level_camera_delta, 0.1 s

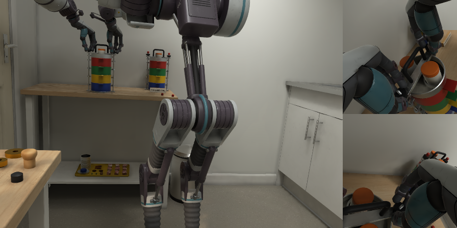R -354 -15 1752, -5 99 9, 45 -5 89, 16, tips 22 40 153, 34 76 154, 8 77 154. L -501 -16 1725, 10 100 1, -45 5 -89, 16, tips 22 -41 152, 34 -78 154, 8 -76 153. Base. Camera 1023, 1 20 98, 100 -7 0

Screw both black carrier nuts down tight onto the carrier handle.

R500500499500500500504t500499500i500503501m500503500 L500500500500500500504t500503500i500498500m500498500 B500500500
